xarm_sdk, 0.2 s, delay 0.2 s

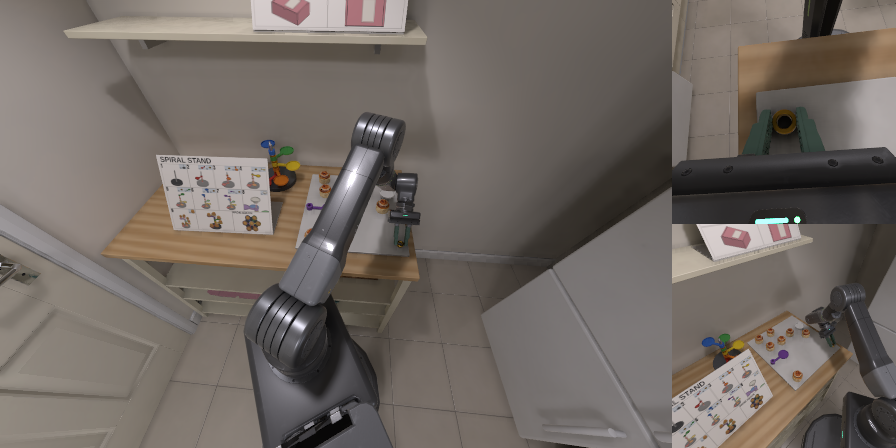R 256 -465 871, -58 34 -74, 51 86 0, 27. Base. Head -24 50. Camera -98 -35 1578, 59 -26 -77, -41 -91 0
arm.set_servo_cartesian([256.4, -465.3, 870.9, 179.9, -42.0, 149.6])
arm.set_gripper_position(207)
base.move(0.0, 0.0, 0.0)
head.move(-24.1, 50.0)

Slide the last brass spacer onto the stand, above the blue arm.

arm.set_servo_cartesian([299.0, -442.2, 922.5, 180.0, -41.9, 141.0])
arm.set_gripper_position(3)
base.move(-0.1, -0.1, 0.0)
head.move(-24.2, 49.9)
